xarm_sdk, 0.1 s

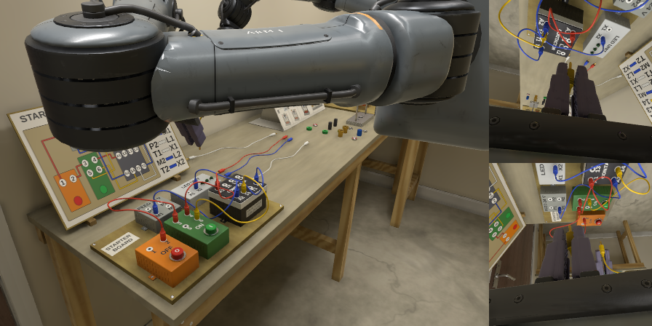R 499 -59 1136, 0 50 -86, -100 -3 -2, 10. L 436 137 1081, 1 -50 -87, 100 1 0, 10. Base. Camera 33 709 1353, 40 -81 -43, -89 -45 0
right.set_servo_cartesian([498.5, -58.7, 1135.6, -178.9, 30.2, -87.8])
right.set_gripper_position(95)
left.set_servo_cartesian([435.8, 136.6, 1080.6, 179.8, 29.8, 90.3])
left.set_gripper_position(95)
base.move(0.0, 0.0, 0.0)

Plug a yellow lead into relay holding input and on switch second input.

right.set_servo_cartesian([497.5, -58.2, 1132.8, -180.1, 29.7, -89.6])
right.set_gripper_position(4)
left.set_servo_cartesian([422.1, 174.5, 1081.9, 180.1, 29.7, 90.3])
left.set_gripper_position(4)
